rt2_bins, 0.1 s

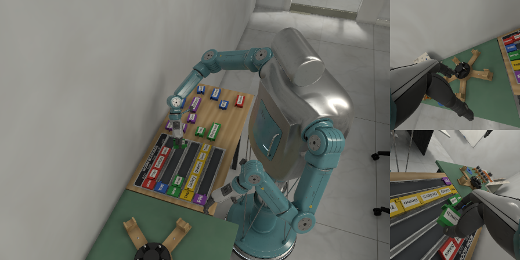R 442 -264 129, 0 0 -100, 25 97 0, 29, tips 15 17 124, 16 76 125, 7 45 63. L 402 237 323, 0 0 -100, -100 0 0, 96, tips 15 12 123, 21 -106 124, 4 -106 125. Base. Camera 655 804 1450, -18 -64 -75, -96 29 -2

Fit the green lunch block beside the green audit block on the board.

0 129 138 129 129 128 155 219 128 128 128 128 128 128 128 128 128 128 128 128 128 128 128 0 128 128 128 128 128 128 128 128 128 128 128 128
